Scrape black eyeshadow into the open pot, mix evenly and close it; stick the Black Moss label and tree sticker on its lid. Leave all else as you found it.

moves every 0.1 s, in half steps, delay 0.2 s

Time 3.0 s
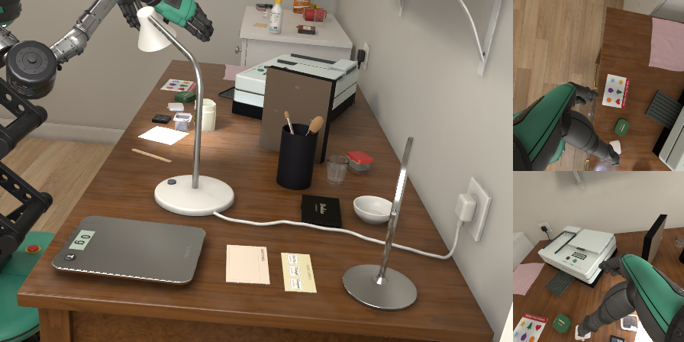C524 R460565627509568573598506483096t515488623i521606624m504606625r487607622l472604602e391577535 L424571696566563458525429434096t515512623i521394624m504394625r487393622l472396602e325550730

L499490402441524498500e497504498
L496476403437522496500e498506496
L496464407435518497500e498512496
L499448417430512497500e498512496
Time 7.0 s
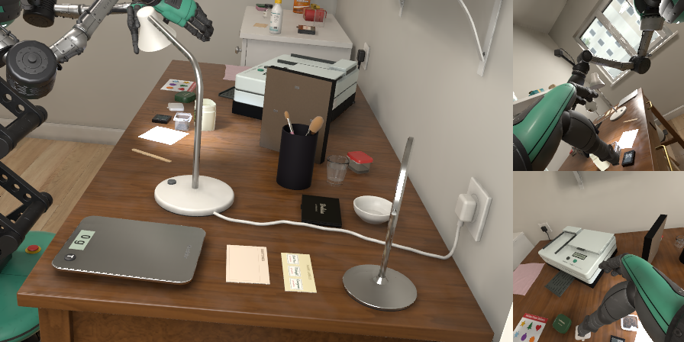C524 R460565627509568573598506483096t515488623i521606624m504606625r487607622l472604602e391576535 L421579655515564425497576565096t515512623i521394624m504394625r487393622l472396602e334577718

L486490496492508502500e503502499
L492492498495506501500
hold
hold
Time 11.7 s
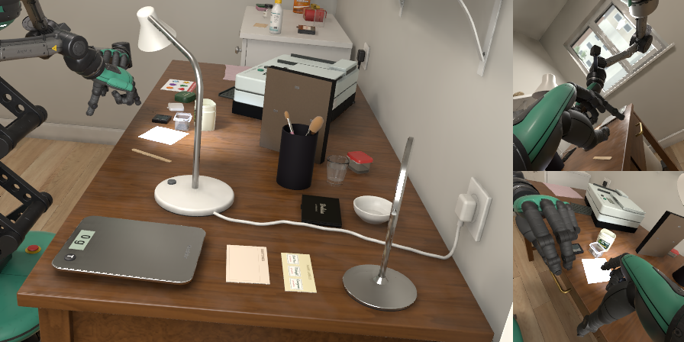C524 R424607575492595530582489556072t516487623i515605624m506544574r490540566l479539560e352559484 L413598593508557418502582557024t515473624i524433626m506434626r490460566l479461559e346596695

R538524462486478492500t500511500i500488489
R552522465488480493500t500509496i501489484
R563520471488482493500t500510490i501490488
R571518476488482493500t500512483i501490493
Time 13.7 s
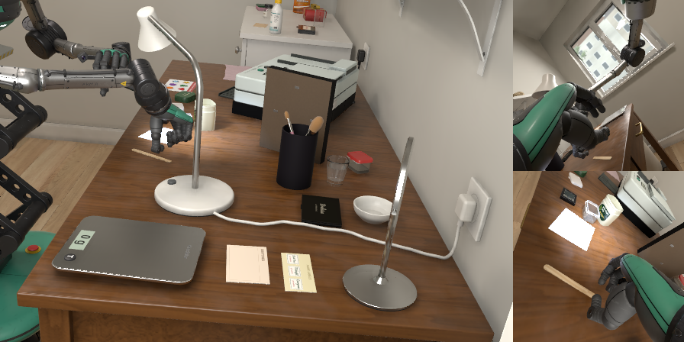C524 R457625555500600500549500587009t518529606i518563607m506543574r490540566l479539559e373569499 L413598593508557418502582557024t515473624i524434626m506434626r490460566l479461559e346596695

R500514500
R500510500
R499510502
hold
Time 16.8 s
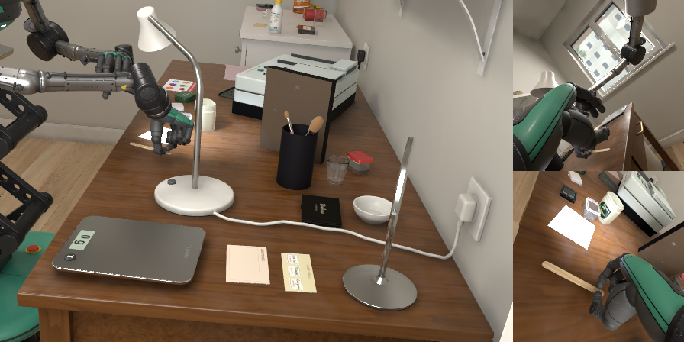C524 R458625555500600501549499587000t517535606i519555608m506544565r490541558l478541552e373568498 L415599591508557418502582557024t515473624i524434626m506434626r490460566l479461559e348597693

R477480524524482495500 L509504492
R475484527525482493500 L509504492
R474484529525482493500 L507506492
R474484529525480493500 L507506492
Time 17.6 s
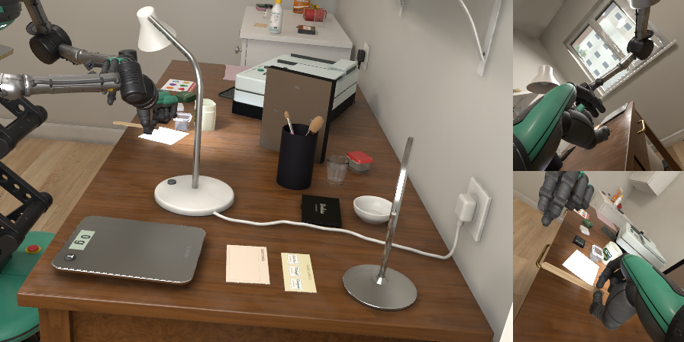C524 R448615567506595532526468591000t517535606i519555608m506544565r490541558l478541552e366572497 L419602588508557418502582557024t515473624i524434626m506434626r490460566l479461559e351599689

R474486529525480493500
R474486529525482493500 L500500500
R479488525521484496500
R489494512
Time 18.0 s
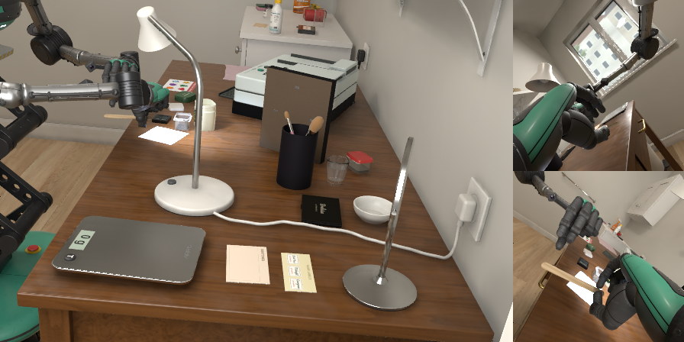C524 R443612573504588547512453587000t517535606i519555608m506544565r490541558l478541552e365576499 L420602587508557418502582557024t515473624i524434626m506434626r490460566l479461559e352599688

R498498503503498499500
hold
hold
L500510484500496496500t500499500i500501500m500501500
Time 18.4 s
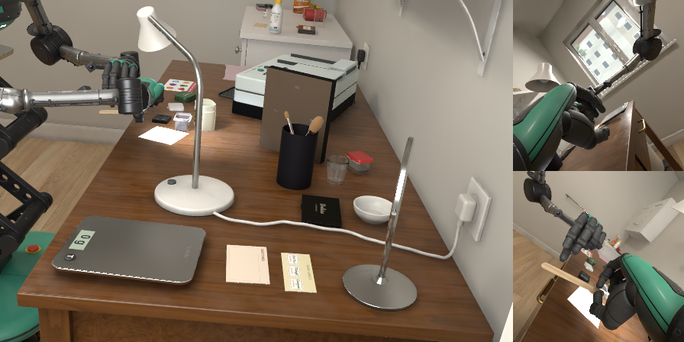C524 R440610578502582557503443582000t517535606i519555608m506544565r490541558l478541552e364579501 L420602587508557418502582557024t515473624i524434626m506434626r490460566l479461559e352599688

L503520467500492493500t501490498i500505499m500505498r500500499l500500499
L503524458498490492500t500498500i500503500m500503500r500500501l500501500
L503522463499490490500t500491498i499505499m500505499r500500499
L501514478t501483494i499509497m500509497r500500497l500500498
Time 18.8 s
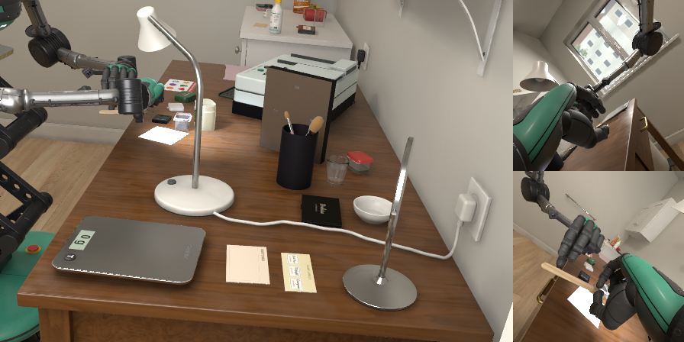C524 R440610578502582557503443582000t517535606i519555608m506544565r490541558l478541552e364579501 L421605582513556418503582557017t516468624i524436625m506437625r490460565l479461559e351600685

Lt500502500i500499500m500499500r500499500l500499500
L500500500t499508502r500500501l500500501
Lt499512504m500494502r500500502
Lm500498501
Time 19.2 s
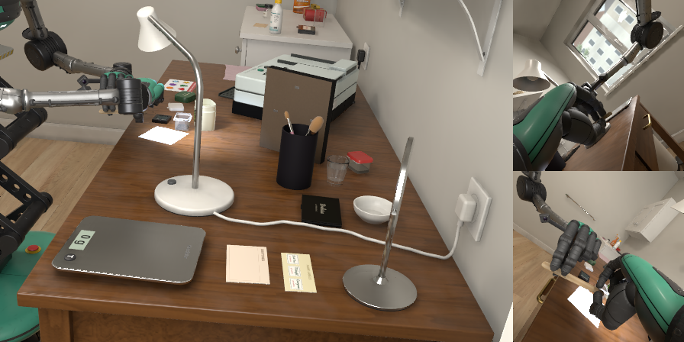C524 R440610578502582557503443582000t517535606i519555608m506544565r490541558l478541552e364579501 L421608578518555419504582557006t516462622i523440624m506440624r490460565l478461559e350602681

hold
Rt502505498r500501499 L501500498t500497500i500499500
L504500493t501489497i500503499m500504498r500500499l501500499
L505500491t500497500i500501501m500502500r500500501l501500500
Lt500495499i500501500m500502500r500499500
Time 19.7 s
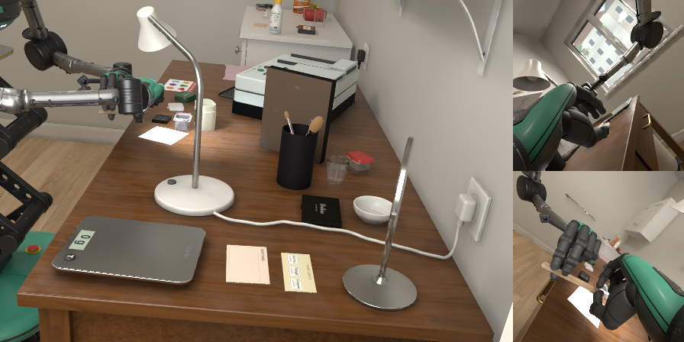C524 R440610578502582557503443582000t517535607i519555608m506544565r490542558l478541552e364579501 L421608578518556419504582557018t515470625i523437625m506437625r490460566l478461560e350602681

Lt501487495i499506498m500506498r500499498l500499498
Lt500499500i500502500m500501500r499500500l500499500
Lt500506502r500501501l500500501
hold
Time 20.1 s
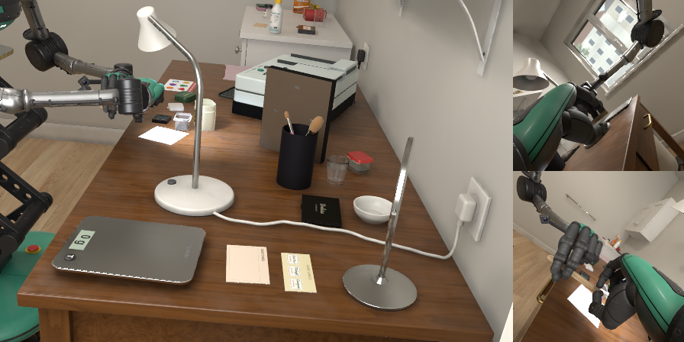C524 R440610578502582557503443582000t519535607i519555608m506544565r490542557l478541552e364579501 L422608577517556419504582557005t515460623i523439625m506440624r490459565l479461559e351602680

Lt500502501i500501500m500501501
Lt500496500i500505500m500504500
Lt500495500m500505500
Lt500495500i500505500m500505500
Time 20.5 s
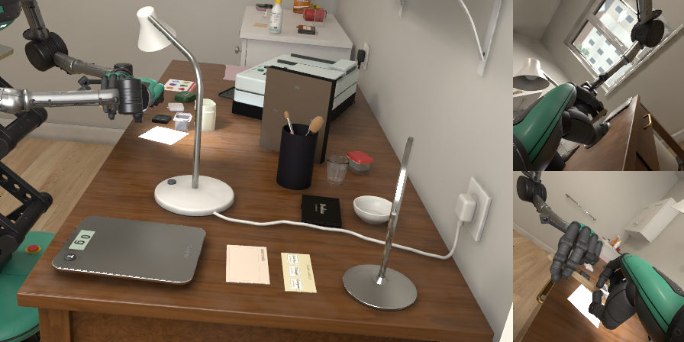C524 R440610578502582557503443582000t519535607i519555608m506544565r490542557l478541552e364579501 L422608577518556419504582557010t515465624i523440625m506440625r490460566l479461560e351602680

Lt500496500i500506500m500505500
Lt500498500i500503500m500501500
Lt500494498i499504499m500503499r500499499l500500499
Lt501486495i498507497m499507497r500500497l500500497
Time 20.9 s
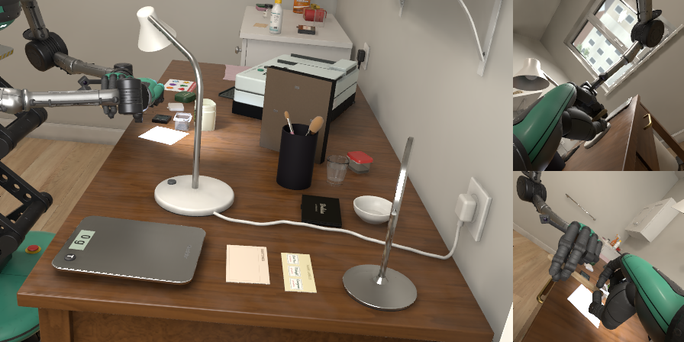C524 R440610578502582557503443582000t519535607i519555608m506544565r490542557l478541552e364579501 L422608577518556419504582557000t515459624i524446626m506447625r490460566l479461560e351602680

Lt502479491i498510495m499510495l501500497
Lt501488495i499506497m500506497r500500497l501499497
Lt501491497i499504498m500504498r500500497l501499497
Lt501488495i498506498m500505497l500500498
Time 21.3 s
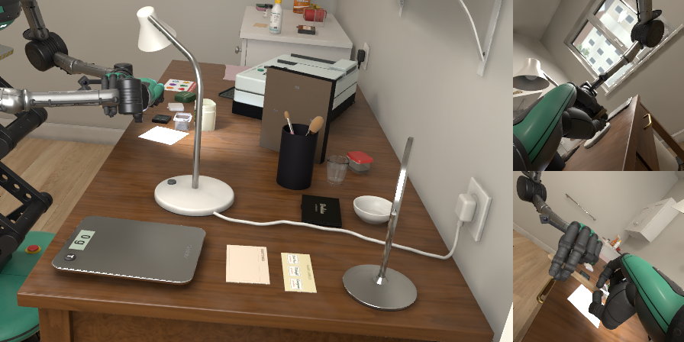C524 R440610578502582557503443582000t519535607i519555608m506544565r490542557l478541552e364579501 L422608577518556419504582557000t515456623i523449625m506449625r490460564l479461558e351602680

Lt501494497i499503498m500501498r500500499l501500500
Lt500505500i500495500m500494500r500500502l500500502
Lt500513501i500490500m500490501r500499504l500500502
Lm500490501
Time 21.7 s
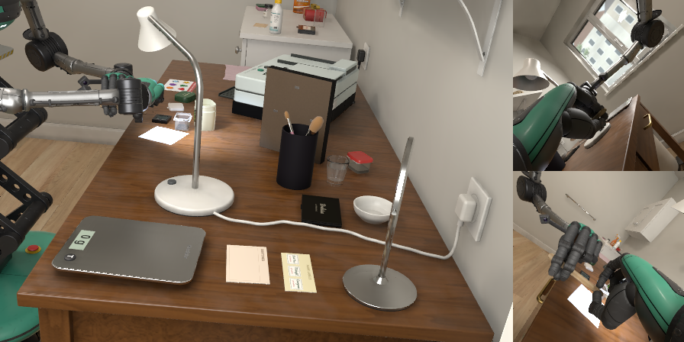C524 R440610578502582557503443582000t519535607i519555608m506544565r490542557l478541552e364579501 L422608577518556419504582557000t515455623i524448625m506449624r490460561l479460555e351602680

Lm500494501r500500502l500500502
Lr500500502
Rt499504497
Lt500501500l500501501
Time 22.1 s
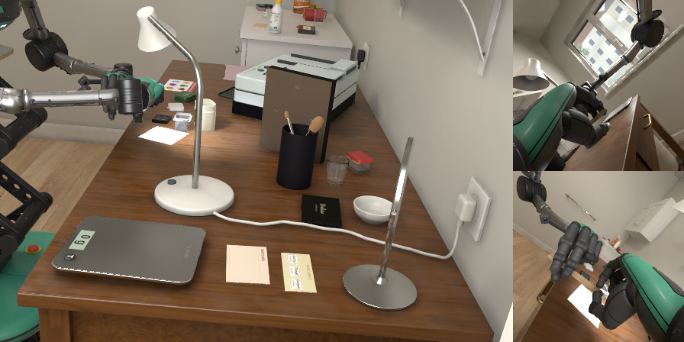C524 R440610578502582557503443582000t519535607i519555608m506544565r490542557l478541552e364579501 L422608577518556419504582557014t515467624i524439625m506438625r490460565l479460558e351602680

hold
hold
hold
L499498502501502503500
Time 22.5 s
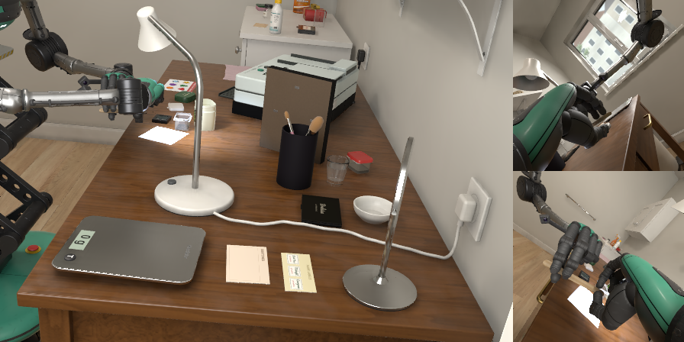C524 R440610578502582557503443582000t518535606i519555608m506544565r490542557l478541552e364579501 L422608577518556419504582557015t515468624i524438625m506438625r490460566l479461559e351602680

L502494508500510507500
L503490515500516512500
L503488518499520513500
L503488515499520513500
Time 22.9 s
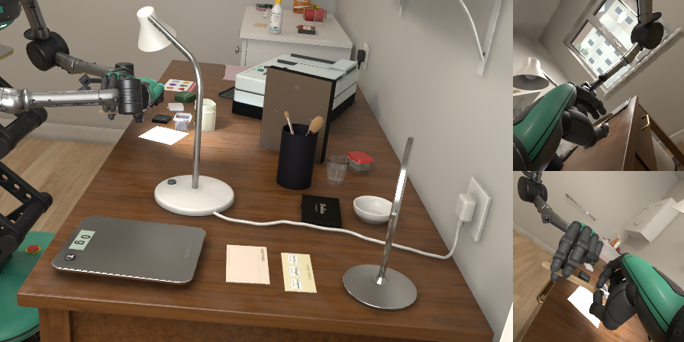C524 R440610578502582557503443582000t517535606i519555608m506544565r490542557l478541552e364579501 L422608577515556419504582557015t515469624i524438625m506438625r490460566l479461559e352602680

L501490510500512507500
L501496503501504503500
hold
hold
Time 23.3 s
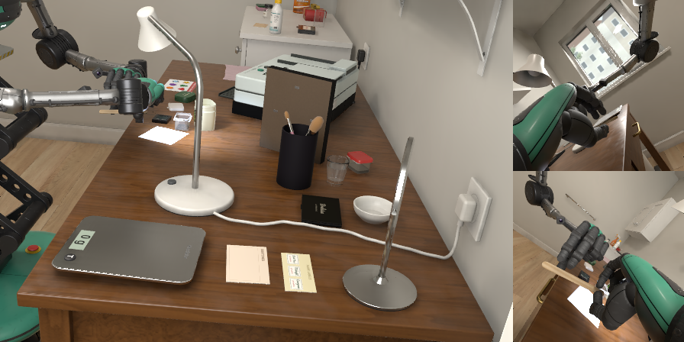C524 R440610578502582557503443582000t517535606i519555608m506544565r490542557l478541552e364579501 L422605581499557418504582557015t515469624i524438625m506438625r490460566l479461559e358600681

L499504495501492494500t500498500i500501500m500502500
L497510489500484488500t500494499i500502500m500503499r500500499
L495510485499482486500t500499500i500501500m500502500e468508500
L495510488499482486500t500493498i499503499m500504498e470506499
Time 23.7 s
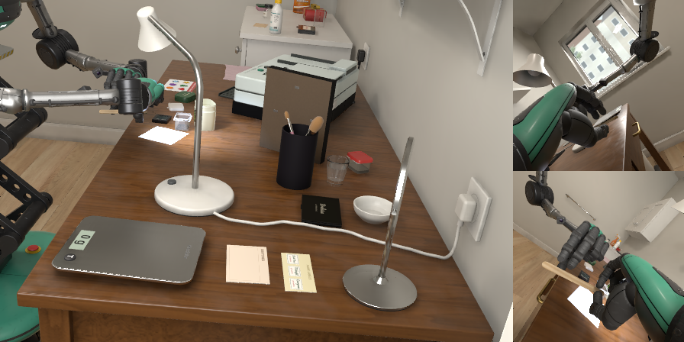C524 R440610578502582557503443582000t517535606i519555608m506544565r490542557l478541552e364579501 L422606580501557418504582557015t515468624i524438625m506438625r490460566l479461559e357600681

L497506494500488493500t500502500i500500501m500499500
L499502497t500502501i500500501
Lm500498501r500500501
hold
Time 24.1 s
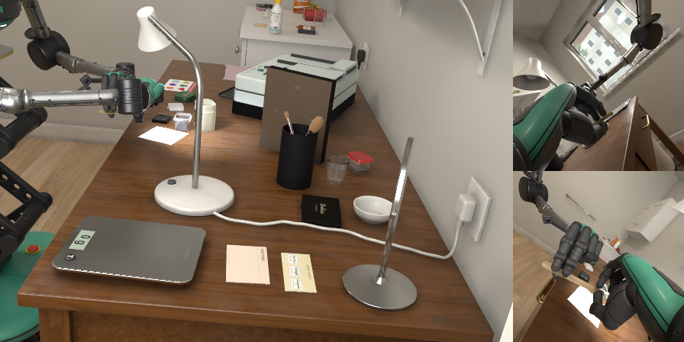C524 R440610578502582557503443582000t517535606i519555608m506544565r490542557l478541552e364578501 L422608578515556418504582557007t515463623i523441625m506442624r490460566l479461559e351601681

Rt501504499
hold
L499496502t500496500i500504500m500502500
Lt500494500i500506500m500505500
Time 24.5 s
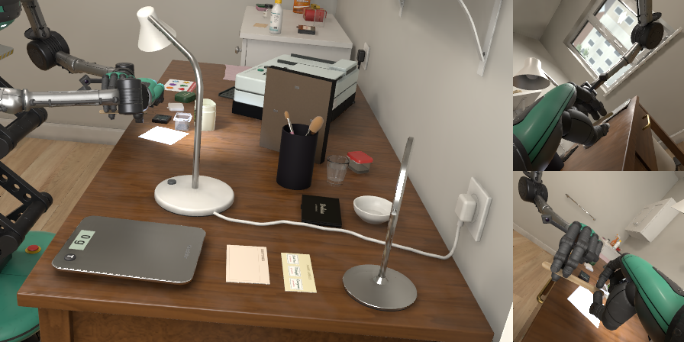C524 R440610578502582557503443582000t517535606i519555608m506544565r490542557l478541552e364579501 L422608578516556418504582557012t515467625i523440626m506440625r490460566l479461559e351601681

L500500500t500494500i500507499
Lt500495500i500507499m500505500
Lt500495500m500505500
Lt500500499i500501500m500505500
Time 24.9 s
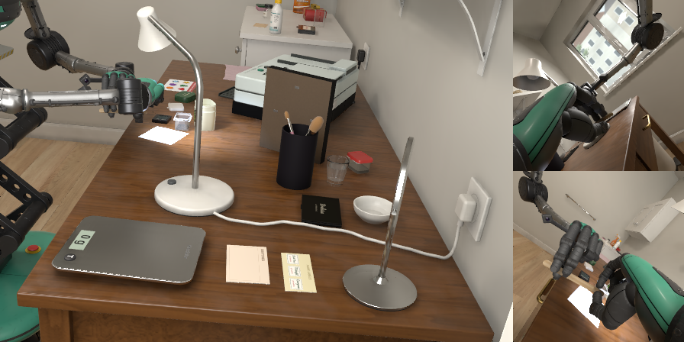C524 R440610578502582557503443582000t518535607i519555608m506544565r490542557l478541552e364579501 L422607578516556418504582557002t515462625i524445626m506444625r490460566l479461559e351601681

Lt500491496i499504498m500502498r500500499
Lt501482493i498507497m499505496r500500497l501499498
Lt503476490i497510496m499507495
Rt501504498i500497499 Lt503478491m499508496r500500497l501500497
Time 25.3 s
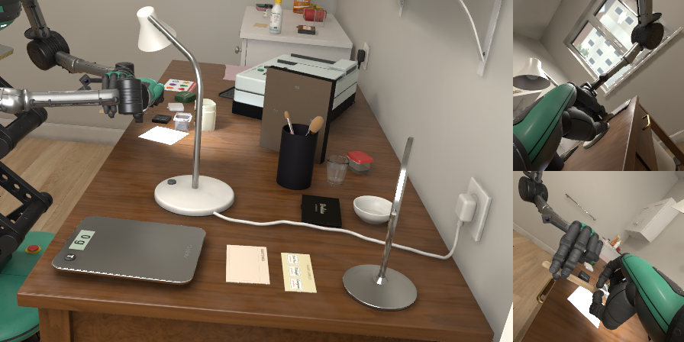C524 R440610578502582557503443582000t518534607i519555608m506544565r490542557l478541552e364579501 L422607578516556418504582557000t515462625i524448625m507447626r490460566l479461559e351601681

Rt500501500i500499500 Li497511495r500500497l500500498
Rt500499500i500501500 Ll500500498
Rt500498500i500502500 Lr499500497l500500498
Rt500497500i500503500
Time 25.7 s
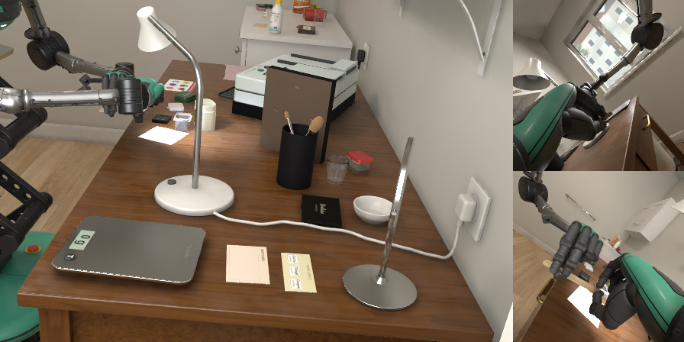C524 R440610578502582557503443582000t518534607i519555608m506544565r490542557l478541552e364579501 L422607578516556418504582557000t515459624i523447626m506446625r491460563l479461557e351601681

Rt500496500i499506500m500500502r500499502l500499501 Lr500500497l500499498
Rt500494501i499509500m500499505r500499504l501498503
Rt500497500i499507500m500499507l501498503 Lr500499497l500499498
Rm500500506l500499505
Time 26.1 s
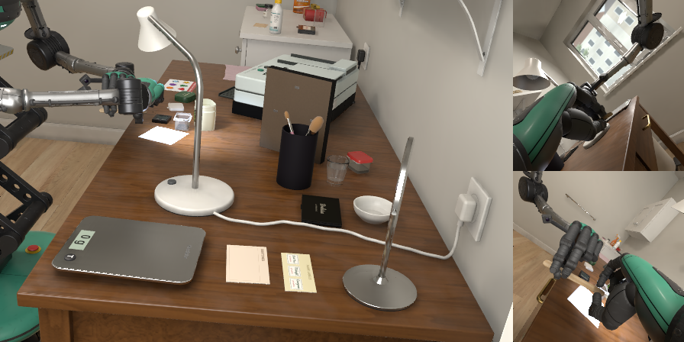C524 R440610578502582557503443582005t518532607i519558608m506544565r490542558l478541552e364579501 L422607578516556418504582557000t515459624i524448625m506446625r490460559l479460554e351601681

Rt500500499m500500504r500500502l500500504
Rr500500502 Lt503480492r500499499l500499499
Rr500500502l501500502
Rm500500501r500500502
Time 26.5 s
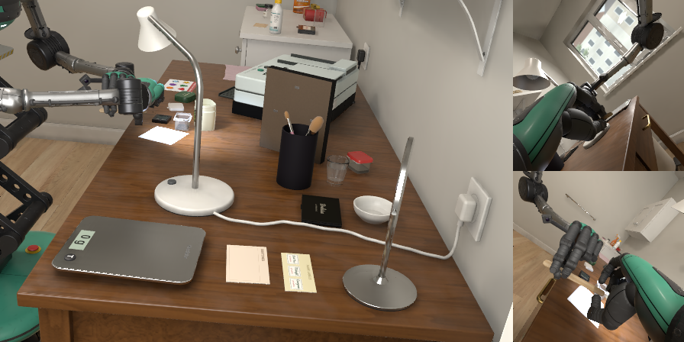C524 R440610578502582557503443582011t518529607i518565608m506544572r490541561l478539557e364579501 L422607578516556418504582557000t515459624i524448625m506446625r490459557l478459552e351601681

Rr500500502 Lm499509495r499498499
hold
Rr500499501
Rr500499501
R499498502
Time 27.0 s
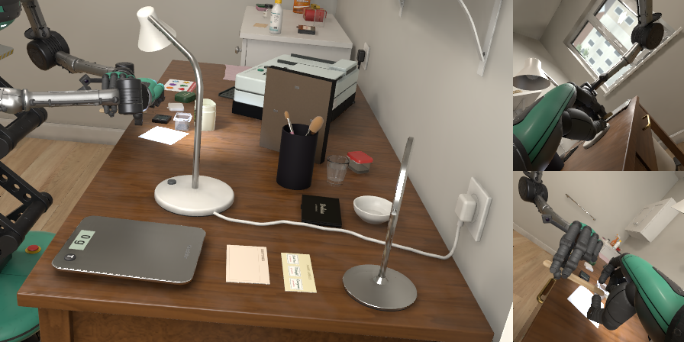C524 R440610578502582557503443582011t518528606i518566608m506543574r490541565l479539560e364579501 L422607578516556418504582557000t515459624i524448625m506447625r490457556l478458551e351601681

hold
hold
hold
R499486490
R499470478e498482483
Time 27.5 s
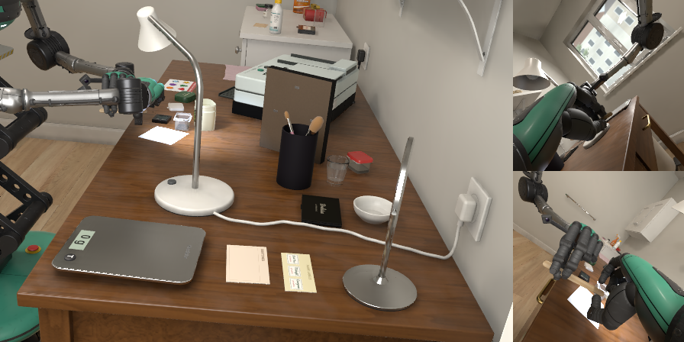C524 R440609578502582557503443582011t518528606i518566608m506543574r490540566l479539560e364579501 L422607578516556418504582557000t515459624i524448625m505447624r489457556l478458551e351601681

R498464476e498478480
R497466477e498484483
R499478486
hold
